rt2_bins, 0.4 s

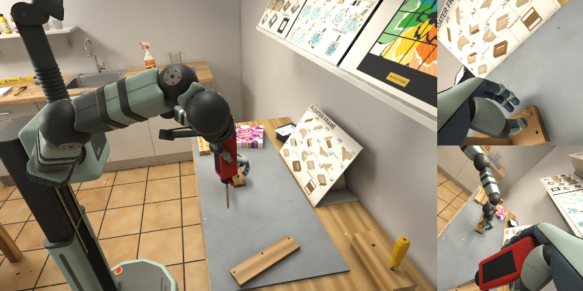R 508 -352 473, 3 14 -99, 35 93 14, 25, tips -17 18 97, 18 51 103, 7 60 105, -12 61 101. L 643 63 75, 0 0 -100, -94 -33 0, 20, tips 13 -23 105, 20 -55 105, 5 -55 105, -8 -34 55. Base. Camera 451 -868 816, 9 85 -53, 99 -15 -7

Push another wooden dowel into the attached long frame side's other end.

0 128 128 128 128 128 128 223 128 128 128 128 128 128 128 128 128 128 128 128 122 129 129 128 128 128 191 128 128 128 128 128 128 128 128 128 128 128 128 128 128 128
